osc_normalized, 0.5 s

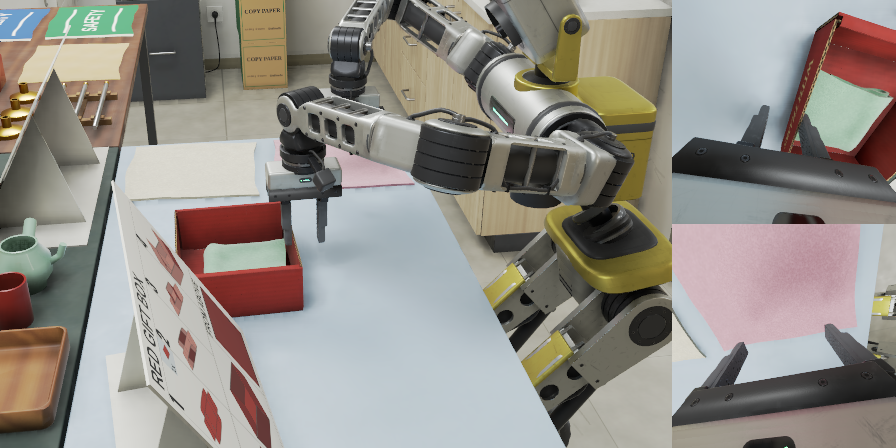R 332 -209 67, 0 0 -100, -100 2 0, 108. L 457 101 68, 1 0 -100, 100 1 1, 41. Base. Camera 602 1300 739, -14 -87 -48, -99 16 -1

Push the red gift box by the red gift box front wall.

[0.000, 0.000, 0.000, 0.000, 0.000, 0.000, -0.96, -0.373, 0.000, -0.001, 0.000, 0.000, 0.000, 0.26, 0.000, 0.000, 0.000]
